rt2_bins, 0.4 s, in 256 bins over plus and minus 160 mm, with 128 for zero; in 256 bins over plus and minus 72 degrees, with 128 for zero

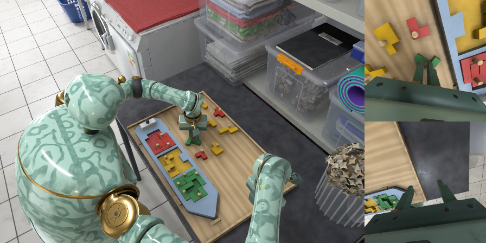R 489 -357 166, -1 0 -100, -7 -100 0, 60. L 520 73 44, 0 -1 -100, -81 58 0, 10. Base. Camera 131 -606 1014, 30 60 -74, 85 -52 -7

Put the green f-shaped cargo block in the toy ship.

0 128 128 128 128 128 128 116 127 126 148 128 128 125 254 128 128 128
